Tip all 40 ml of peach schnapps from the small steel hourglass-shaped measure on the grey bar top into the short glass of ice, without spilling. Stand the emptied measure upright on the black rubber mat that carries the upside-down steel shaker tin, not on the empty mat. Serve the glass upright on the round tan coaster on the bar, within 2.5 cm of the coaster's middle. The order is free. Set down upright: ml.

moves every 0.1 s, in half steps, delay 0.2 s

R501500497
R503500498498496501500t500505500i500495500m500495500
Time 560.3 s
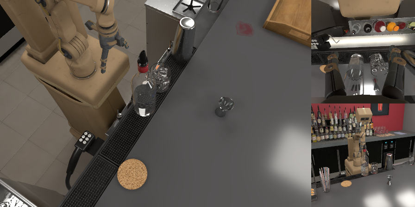C564 R466655374500600500551500586106t500437622i510562623m490562623e421613398

R506502498497490502500
R510504501492484505500
R514506503488476510500t500504500i500496500m500496500
R519508504484466513500t500504501i500497501m500497501
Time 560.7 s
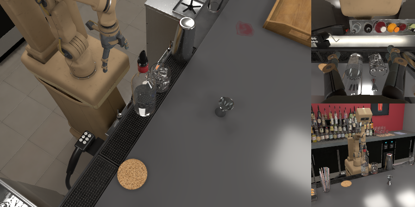C564 R467655374498600496545504589102t500441622i510557624m490557624e422613398

R525508505481458515500t500515503i500488502m500488502
R527508509476454515500t500501500i500499500m500499500
R528510510475452516500t500511501i500491501m500491501
R527510509476452518500t500494498i500504498m500504498
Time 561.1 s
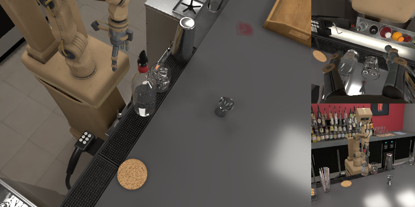C564 R472657376491598480516521596085t500451624i510550625m490550625e426613397

R529510508477454520500i500504498m500504498
R530510509475454521500
R531510511473454520500
R531510511473456520500
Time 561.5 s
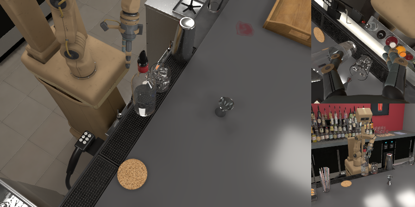C564 R478659378488590458477539589093t500446623i510553623m490553623e432614398

R532510513471456518500i500501500m500501500
R534510516471456518500
R532510517470456520500
R531510515470456520500
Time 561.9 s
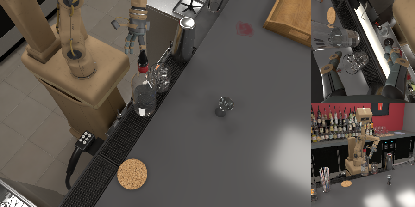C564 R485661381493576436444551566096t500445622i510555623m490555623e438615402

R528510513471456521500
R524510511470458524500
R523508509470460527500
R519508507471462528500
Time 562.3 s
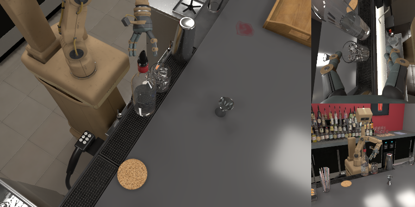C564 R492663385506559419419550531096t500445622i510555623m490555623e442617407

R518508505470462531500
R517510504470464531500
R517510504468466532500
R516512502470470531500
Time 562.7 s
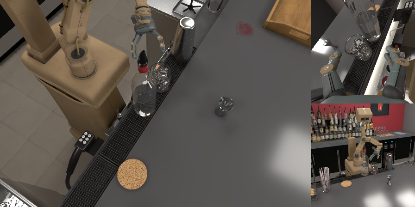C564 R496664386519541411406533495096t500445622i510555623m490555623e444619411

R514514500473474529500
R512516497477478524500
R509518496484482520500
R507518493490488514500
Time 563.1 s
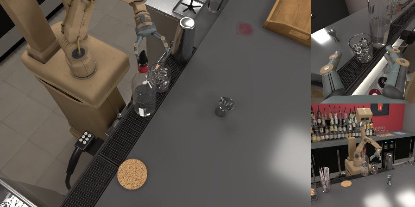C564 R499667387530527409405509471096t500445622i510555623m490555623e446620414

R505518490494494509500
R503514491
hold
hold
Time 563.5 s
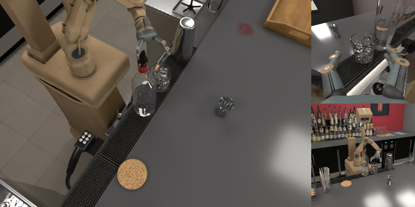C564 R500670386533524409406500466096t500445622i510555623m490555623e448622414

hold
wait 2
R501500494500498500500
hold
R500500496500500500500
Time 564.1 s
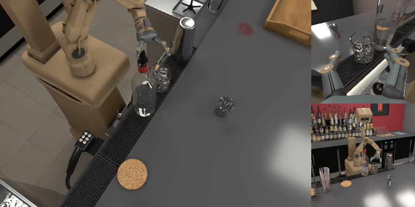C564 R501671386534525409406500465096t500445622i510555623m490555623e448621414

hold
hold
R501504494
R502508489
R505514482
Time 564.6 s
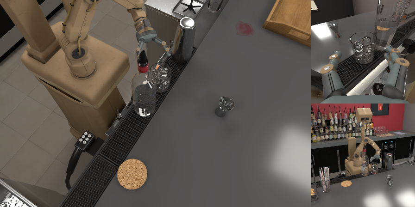C564 R501671385534524409406500465096t500445622i510555623m490555623e448622414

R508518476
R508522469
R509522463
R511520462
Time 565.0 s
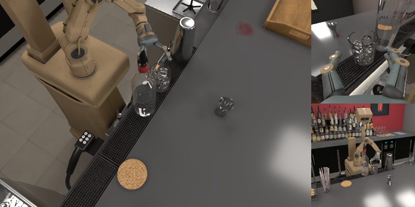C564 R502675381534524409406500465096t500445622i510555623m490555623e451623413

R511518465
R511514469
R509512473
R506508477
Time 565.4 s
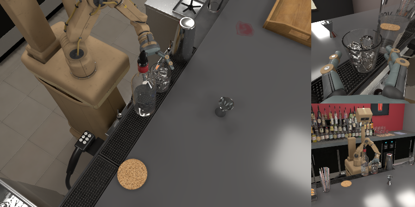C564 R504678374534524409406500465096t500445622i510555623m490555623e454624411

R507506481
R505504485
R502502489
hold
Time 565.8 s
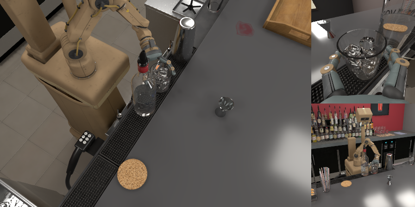C564 R506680370534524409406500465096t500445622i510555623m490555623e455624409

hold
R501500497
hold
Rt500503499i500496500m500496500
Rt500505499i500494500m500494500
Rt500505500i500494500m500494500
Ri500494500m500494500
Rt500502500i500494500m500494500
Rt500502500i500494500m500494500
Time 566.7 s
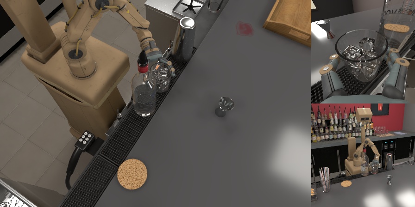C564 R506680369534524409406500465085t500449622i510549623m490549623e455624409

Rt500503500i500494500m500494500
Rt500503500i500494500m500494500
Rt500504500i500499500m500499500
Rt500501500i500499500m500499500
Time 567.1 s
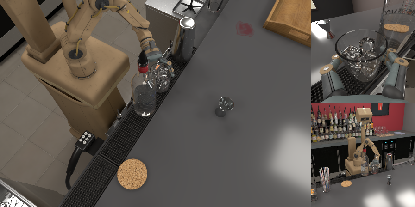C564 R506680369534524409406500465076t500453622i510543623m490543623e455624409

Rt500509501i500492501m500492501
Rt500518500i500484500m500484500
R501498497t500525499i500478499m500478499
R502488496
R507476496t500526498i500478498m500478498
R521462489500498500500
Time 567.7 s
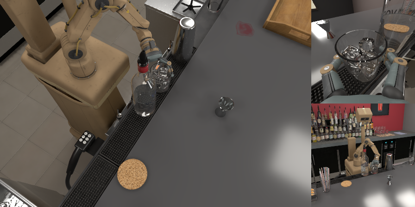C564 R506678369534524409406500465073t500454622i510541623m490541623e455624409

R540452477500494500500
R560456452500492500500
R572468430499492498500
R569476411499492498500
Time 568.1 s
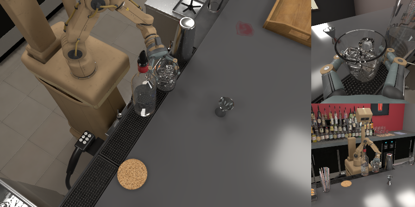C564 R515671364537525410407499462073t500454622i510541623m490541623e454622405

R556480399500492500500
R542490392500494500500
R530500388499496498500
R523510395499496498500
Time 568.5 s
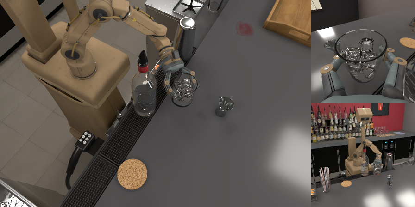C564 R528667343541525412409499458073t500454622i510541623m490541623e459625395

R517518408
R510528431
R506536453502498499500
R501532476
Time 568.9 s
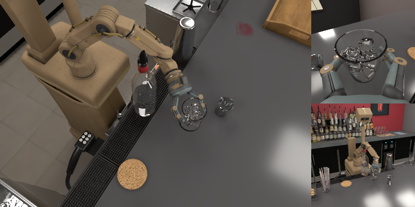C564 R532672323542524413410500456073t500454622i510541623m490541623e463631386

R499524491
hold
R497502499
hold
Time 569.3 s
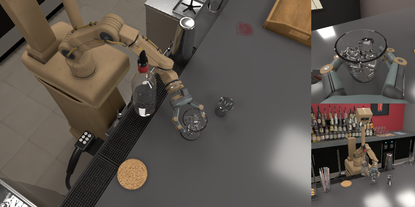C564 R533677321543525413410500456073t500454622i510541623m490541623e465634384

hold
hold
hold
R494498499
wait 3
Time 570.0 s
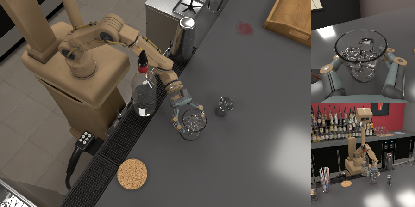C564 R532677321543525413410500456073t500454622i510541623m490541623e465634384

hold
R497504499
R497508499
R499508498
R499506498
R497506499
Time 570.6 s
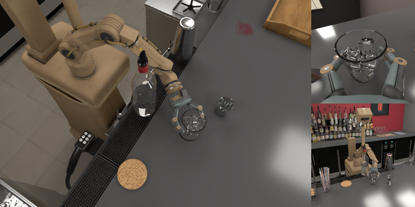C564 R532678321543525413410500456073t500454622i510541623m490541623e466635383

R497508499
R497510499
R499498498
hold
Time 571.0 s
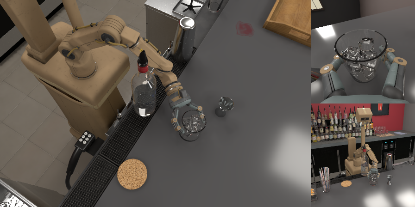C564 R532679321543524413410500456073t500454622i510541623m490541623e466635383

hold
R497498499
hold
hold
R497500499t500518499i500486499m500486499
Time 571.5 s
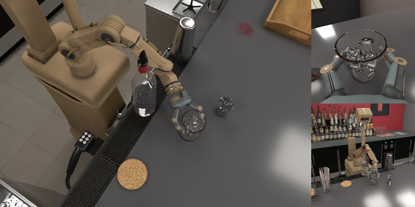C564 R532679321543525413410500456073t500454622i510541623m490541623e466635383

Rt500504500i500497500m500497500
R497500502t500499500i500501500m500501500
Rt500499500i500501500m500501500
R498500501t500498500i500502500m500502500
R497500502t500498500i500502500m500502500
R494496509t500494500i500507500m500507500
R490490521497498499500t500492500i500511500m500511500
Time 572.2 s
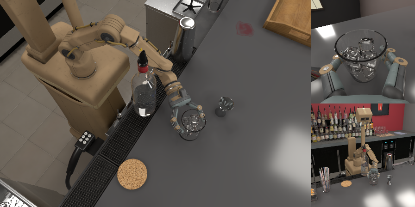C564 R532679321543525413410500456078t500451622i510544623m490544623e466634384

R484484539t500494500
R482484557497496499500
R493484581496490493500
R511488595494484487500
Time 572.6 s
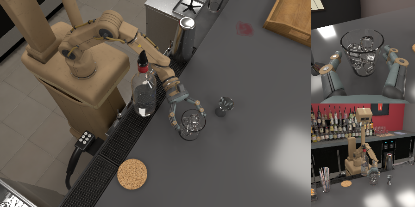C564 R530676328544523413411500455095t500444622i510554623m490554623e463630388

R537494588495472489500
R563498569497462495500t500501500
R574506538494462499500
R575514513493466500500
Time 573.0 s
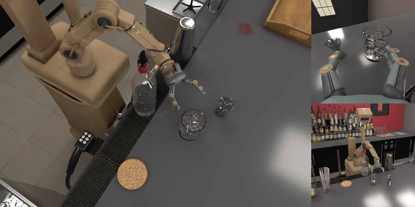C564 R535674347559517421420503441097t500444622i510555623m490555623e463629395

R563524495496474500500
R547528489496482500500
R528526489
R515518490
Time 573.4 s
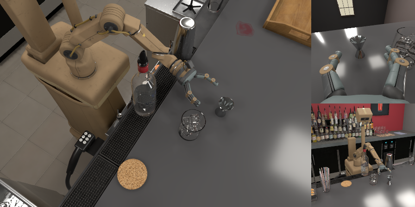C564 R551678350575513435435500424096t500445622i510555623m490555623e468635392

R506510494500498500500
hold
hold
hold
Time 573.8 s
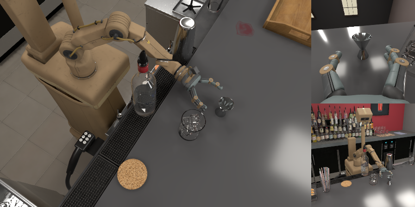C564 R553681349576513437436500423096t500445622i510555623m490555623e470638391

R502504496t500506500i500495500m500495500
R506510494t500511500i500489500m500489500
R510514489t500511500i500488500m500488500
R516518485t500509500i500488500m500488500
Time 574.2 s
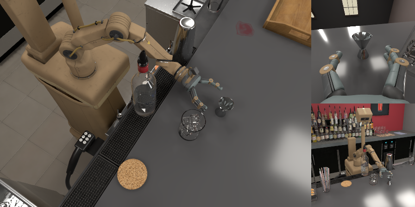C564 R553682349576513437436500423087t500449622i510550623m490550623e471639390

R522518479i500488500m500488500
R525518477t500504500i500488500m500488500
R525514479t500505500i500488500m500488500
R523510480t500507500i500489500m500489500
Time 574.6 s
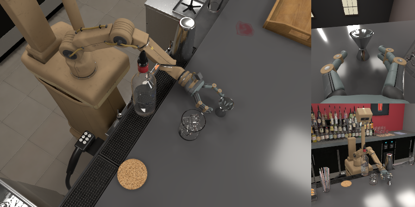C564 R558686345576513436436500423064t500458622i510536623m490536623e474645388

R517506482t500509500i500495500m500495500
R514504484t500509500i500495500m500495500
R510502489t500510500
R507502493t500502500i500496500m500496500
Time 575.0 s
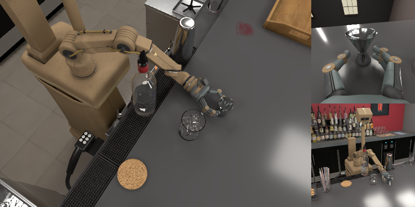C564 R563688342576513437436500423046t500467622i510527623m490527623e476651386

Rt500509498i500491498m500491498
Rt500503500i500499500m500499500
Rt500508499i500495499m500495499
Rt500500501i500504501m500504501
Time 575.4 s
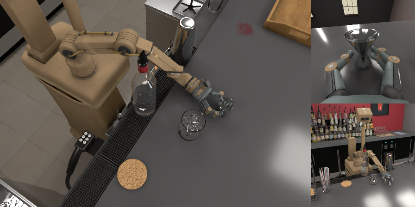C564 R564688341576513437436500423032t500475621i510521623m490521623e476652386

R498498497t500501501i500500501m500500501
R496496498t500501500i500499500m500499500
R495494496t500506499i500495499m500495499
Rt500501500i500500499m500500499
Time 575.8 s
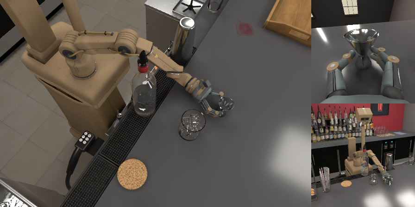C564 R563688341576513437436500423031t500476622i510522623m490522623e476651386

Ri500501500m500501500
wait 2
Rt500502500i500498500m500498500
Rt500505500i500496500m500496500
hold
